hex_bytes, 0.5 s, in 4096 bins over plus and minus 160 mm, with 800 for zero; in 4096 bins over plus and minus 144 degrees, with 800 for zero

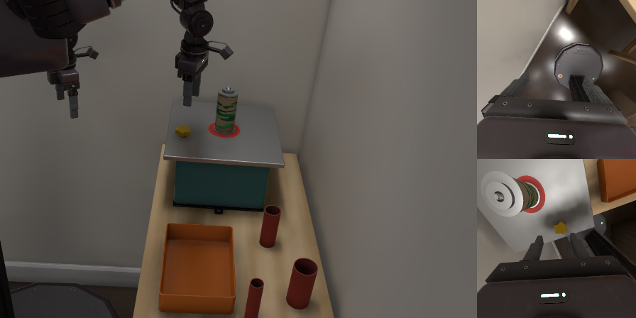R -58 629 1244, 0 100 0, -25 0 -97, 54. L -422 747 1348, 0 100 0, 55 0 -83, 110. Base. Camera 939, 6 55 84, 99 -11 0

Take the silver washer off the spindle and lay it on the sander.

B1D5555DA8027FE89F883800800800800800800000800800800
